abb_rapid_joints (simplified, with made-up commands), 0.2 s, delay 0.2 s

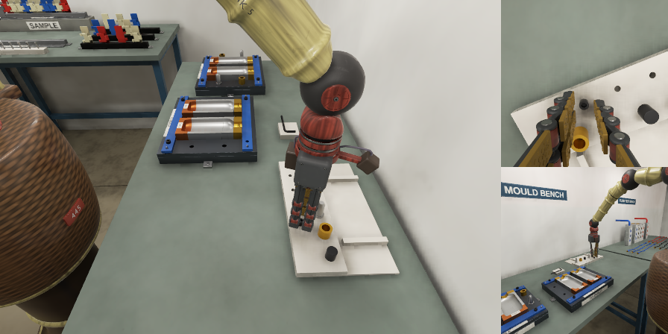R joints -1 32 45 58 0 45 -167, 702 8 52, -1 0 -100, 23 97 0, 24. Torso joints 323. Camera 629 -334 481, -7 74 -67, 100 9 -1
MoveAbsJ [-0.5,31.7,45.1,57.9,0.3,45.4,-166.5], v10, fine, tool0;
g_MoveTo 24.3;
Set_torso [322.9];

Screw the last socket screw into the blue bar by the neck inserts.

MoveAbsJ [-0.6,32.0,45.3,57.9,0.3,44.8,-166.4], v10, fine, tool0;
